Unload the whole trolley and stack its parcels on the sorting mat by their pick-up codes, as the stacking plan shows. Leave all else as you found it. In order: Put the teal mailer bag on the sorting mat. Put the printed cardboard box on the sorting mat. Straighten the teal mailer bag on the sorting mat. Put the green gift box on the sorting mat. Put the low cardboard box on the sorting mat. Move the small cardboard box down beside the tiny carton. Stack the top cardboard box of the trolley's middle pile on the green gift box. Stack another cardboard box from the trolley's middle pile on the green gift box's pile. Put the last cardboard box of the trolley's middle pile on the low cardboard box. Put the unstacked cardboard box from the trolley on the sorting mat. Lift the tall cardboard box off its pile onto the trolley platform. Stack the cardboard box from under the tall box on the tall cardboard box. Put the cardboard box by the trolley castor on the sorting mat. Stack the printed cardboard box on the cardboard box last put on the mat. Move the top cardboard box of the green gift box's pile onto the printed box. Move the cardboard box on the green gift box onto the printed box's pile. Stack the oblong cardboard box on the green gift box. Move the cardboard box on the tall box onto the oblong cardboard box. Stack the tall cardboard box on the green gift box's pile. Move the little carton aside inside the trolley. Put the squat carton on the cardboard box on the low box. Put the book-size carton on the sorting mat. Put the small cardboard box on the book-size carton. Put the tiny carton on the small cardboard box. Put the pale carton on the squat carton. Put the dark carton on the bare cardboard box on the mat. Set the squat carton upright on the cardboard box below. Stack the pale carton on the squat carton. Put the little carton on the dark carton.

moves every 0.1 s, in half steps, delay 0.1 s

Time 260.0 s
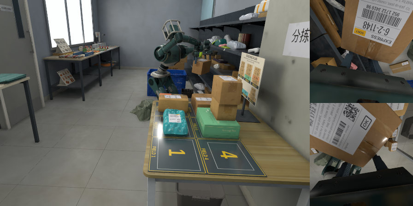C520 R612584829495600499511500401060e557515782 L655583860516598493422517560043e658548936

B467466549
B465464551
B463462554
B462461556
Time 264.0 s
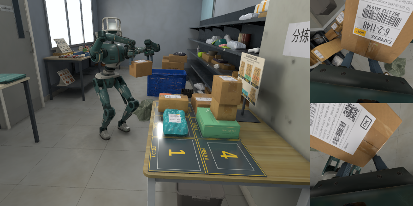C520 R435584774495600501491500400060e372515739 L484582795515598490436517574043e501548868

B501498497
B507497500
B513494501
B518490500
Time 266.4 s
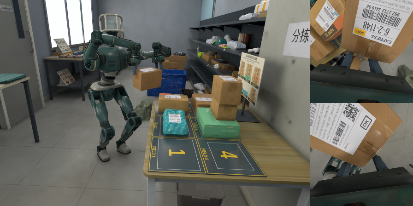C520 R461584648495600501491500400060e399515610 L510583669514598490436517575043e529548740

B548475500
B543478500
B539480500
B534482500
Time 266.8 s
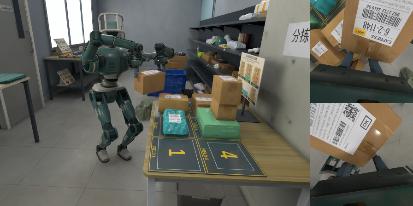C520 R465584628495600501491500400060e402515593 L514583649514598490436517575043e532548722

B530484500
B523488500
B517491500
B512494500
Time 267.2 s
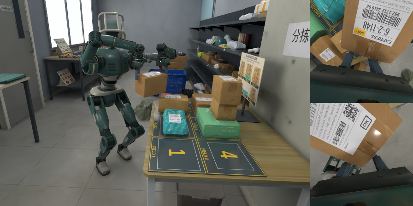C520 R469584612495600501491500400060e406515577 L518583633514598490436517575043e536548706

B506497500
hold
hold
B501500501
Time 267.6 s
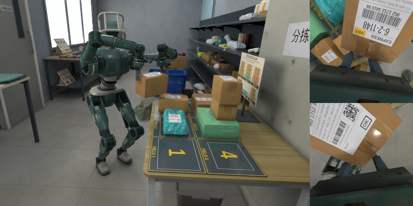C520 R469584610495600501491500400060e406515575 L518583631514598490436517575043e536548704

B505497506
B512492516
B519487528
B526483539
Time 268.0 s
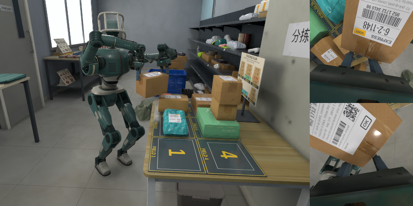C520 R472584608495600500494500400060e411515570 L520582631515598490434517573043e535548705

B533479548
B540476557
B545473565
B548471569
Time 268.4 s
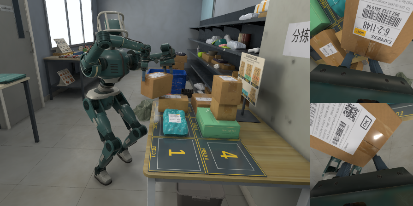C520 R482584602495600500507500400060e426515557 L527582631516598492425517563044e533548706

B552469574
B553469577
B554469579
B554469578
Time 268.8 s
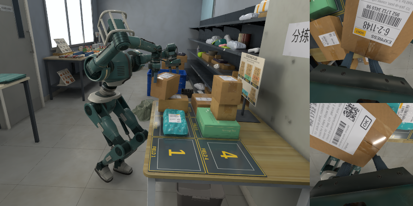C520 R504584594495600498532500405060e465515535 L540582633517598497411517543043e526548708

B553469576
B549470570
B546472567
B541476559
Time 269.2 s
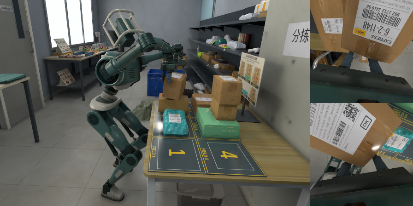C520 R525584592495600497552500415060e499515526 L551582638518598500404517521043e520548708

B535479551
B528482541
B522486532
B514491521
